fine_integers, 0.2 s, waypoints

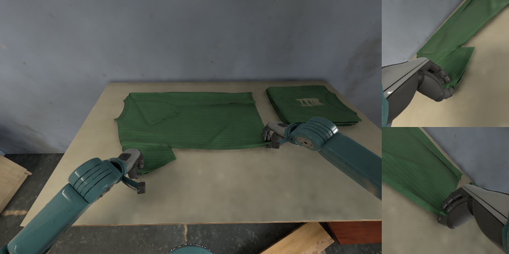R 522 -309 14, 3 0 -100, 100 0 3, 20, tips 16 32 122, 21 66 124, 4 68 124. L 401 183 15, 3 0 -100, -100 0 -3, 19, tips 16 -32 123, 21 -63 124, 4 -68 124. Base. Head 0 49. Camera 165 0 513, 66 0 -75, 0 -100 0
52204,-30929,1449,22053,22011,348,1968,1579,3192,12242,2086,6559,12413,406,6762,12435,40099,18255,1524,-22020,22079,-366,1908,1562,-3171,12277,2109,-6323,12426,386,-6834,12431,0,0,0,-13,8488

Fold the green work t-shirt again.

52360,-30929,1289,22060,22021,325,0,1832,5471,11382,2037,5034,11914,406,5901,12177,40279,18251,1354,-22010,22060,-386,0,1765,-5344,11473,2009,-4969,11975,486,-6016,12160,15,9,1,-20,8489
